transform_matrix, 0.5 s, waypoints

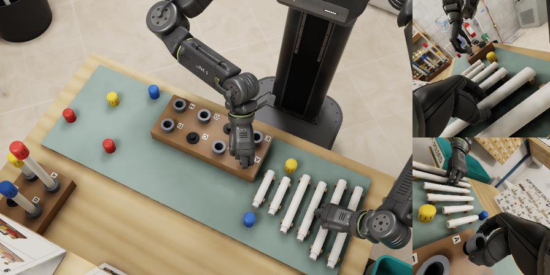R 525 2 96, 0 0 -100, 86 50 0, 31, tips 13 15 105, 20 59 105, 5 59 105, -8 36 47, -18 35 43. L 563 259 35, -11 -9 -99, 0 100 -9, 16, tips 13 -25 105, 21 -53 105, 5 -54 105, -8 -36 47, -18 -35 43. Base. Camera 996 155 1155, -40 -23 -89, -45 89 -3
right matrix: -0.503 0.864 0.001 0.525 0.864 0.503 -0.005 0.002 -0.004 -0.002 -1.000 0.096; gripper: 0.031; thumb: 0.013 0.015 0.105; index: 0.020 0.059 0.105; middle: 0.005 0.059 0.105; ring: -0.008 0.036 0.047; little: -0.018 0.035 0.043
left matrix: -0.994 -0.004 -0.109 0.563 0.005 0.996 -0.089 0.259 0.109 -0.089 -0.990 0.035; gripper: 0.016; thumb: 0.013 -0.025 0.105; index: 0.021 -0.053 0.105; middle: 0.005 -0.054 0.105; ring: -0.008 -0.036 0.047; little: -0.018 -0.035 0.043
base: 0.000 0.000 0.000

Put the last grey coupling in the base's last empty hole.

right matrix: -0.503 0.864 0.001 0.526 0.864 0.503 -0.005 0.003 -0.004 -0.001 -1.000 0.088; gripper: 0.016; thumb: 0.014 0.029 0.102; index: 0.019 0.053 0.104; middle: 0.005 0.052 0.103; little: -0.018 0.034 0.043
left matrix: -0.994 -0.004 -0.109 0.563 0.006 0.996 -0.089 0.259 0.109 -0.089 -0.990 0.035; gripper: 0.002; thumb: 0.014 -0.041 0.099; index: 0.019 -0.044 0.103; middle: 0.005 -0.047 0.102; ring: -0.008 -0.035 0.047
